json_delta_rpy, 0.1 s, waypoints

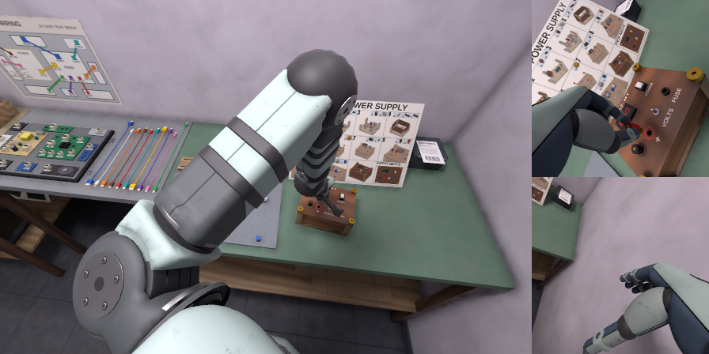R 332 -454 549, 0 0 -100, 100 0 0, 81, tips 13 -10 103, 18 89 104, 3 90 105, -11 90 102. L 523 215 132, 0 1 -100, -99 -12 0, 2, tips 15 -29 104, 15 -49 106, 5 -38 53, -9 -36 47. Base. Head 43 52. Camera 109 50 764, 45 42 -79, 69 -73 0

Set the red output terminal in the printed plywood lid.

{"right": {"position": {"x": 0.0, "y": -0.2, "z": -0.1}, "rotation": {"roll": 0.0, "pitch": -0.1, "yaw": 0.0}}, "left": {"position": {"x": 1.3, "y": 3.3, "z": -21.3}, "rotation": {"roll": 0.4, "pitch": -2.7, "yaw": 0.4}, "grip": 0.00, "thumb": {"thumb_x": 0.6, "thumb_y": -13.9, "thumb_z": -5.0}, "index": {"index_x": 1.4, "index_y": 13.5, "index_z": -6.0}, "middle": {"middle_x": 0.0, "middle_y": 0.0, "middle_z": -0.1}, "ring": {"ring_x": 0.0, "ring_y": 0.0, "ring_z": -0.1}}, "base": {"forward": -0.1, "left": 0.3, "turn_left": 0.0}, "head": {"pan": -0.6, "tilt": 0.0}}
